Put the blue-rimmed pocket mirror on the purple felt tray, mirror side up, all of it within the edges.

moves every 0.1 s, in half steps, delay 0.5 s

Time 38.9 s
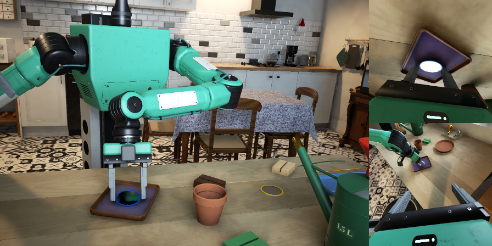C516 R390540423571565474468498405110e314574485 L472593410509592461597500523059e535540495

L499458504500500500507
L497432510
L495412519500500500507
L493406533e513456499
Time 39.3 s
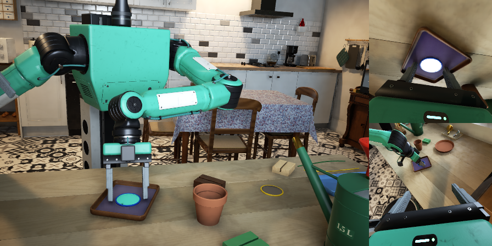C516 R390540423571565474468498405110e314574485 L472593409509592461597500523069e535540495

L491414539500500500507e512464501
L493434533e506472500
L495458524e501482498
L499478512
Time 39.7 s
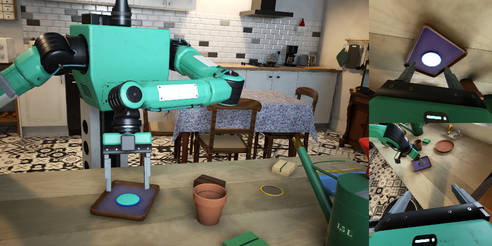C516 R390540422571565474468498405110e314574485 L472585410509592461597500523076e536535495

hold
hold
hold
hold
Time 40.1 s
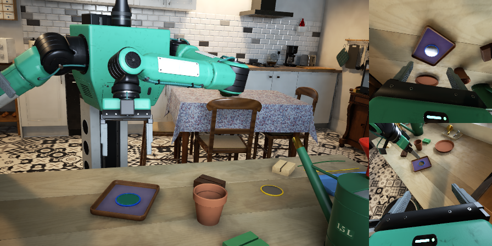C516 R390540423571565474468498405110e314574485 L470567417509592461597500523090e539527495

hold
hold
hold
hold
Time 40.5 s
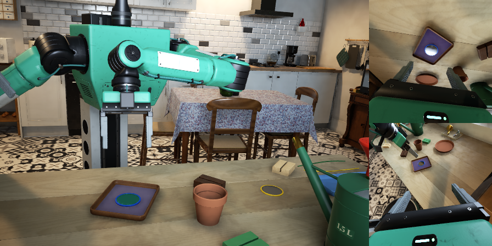C516 R390540422571565474468498405110e314574485 L470565418509592461597500523090e539525495

hold
hold
hold
hold
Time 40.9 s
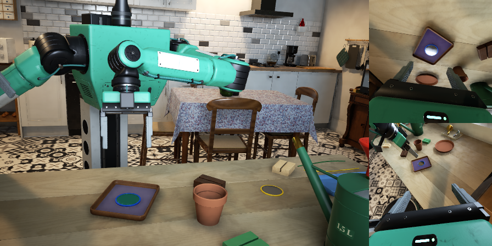C516 R390540423571565474468498405110e314574485 L470565418509592461597500523090e539525495

hold
hold
hold
hold
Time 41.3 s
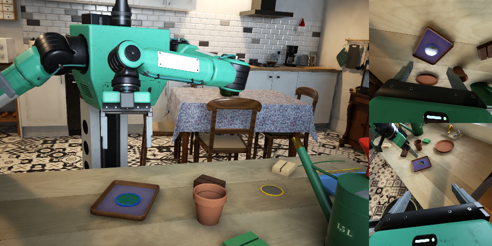C516 R390540423571565474468498405110e314574485 L470565418509592461597500523090e539525495

done
